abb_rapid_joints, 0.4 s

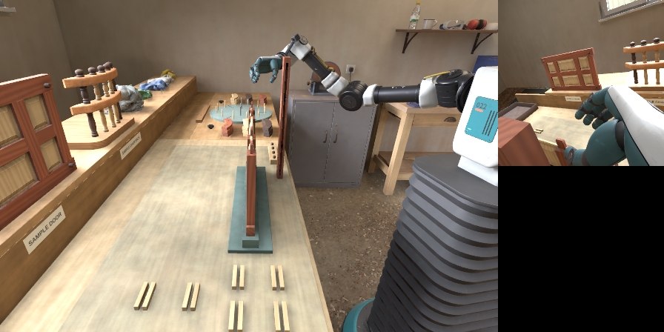R joints 62 51 64 92 -82 12, 583 -455 428, 24 82 -53, 95 -10 28, 41, tips 15 19 125, 22 75 126, 4 74 125, -12 74 121, -28 76 109. Torso joints 402. Base. Camera 837 611 598, -16 -88 -44, -98 18 1
MoveAbsJ [62.3,51.5,64.1,92.0,-82.0,12.5], vmax, fine, tool0;
g_MoveTo 40.5;
Set_thumb [14.9,19.0,124.5];
Set_index [21.5,74.8,125.7];
Set_middle [4.1,74.3,125.0];
Set_ring [-12.2,74.5,121.4];
Set_little [-27.9,76.4,108.8];
Set_torso [401.6];
Set_base [0.0,0.0,0.0];

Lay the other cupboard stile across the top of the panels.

MoveAbsJ [47.4,60.8,63.3,116.8,-69.8,12.8], vmax, fine, tool0;
g_MoveTo 40.4;
Set_thumb [15.0,18.4,124.5];
Set_index [21.2,75.2,125.7];
Set_middle [4.0,74.8,125.0];
Set_ring [-12.2,74.6,121.4];
Set_little [-27.9,76.6,108.8];
Set_base [-0.1,0.1,0.0];
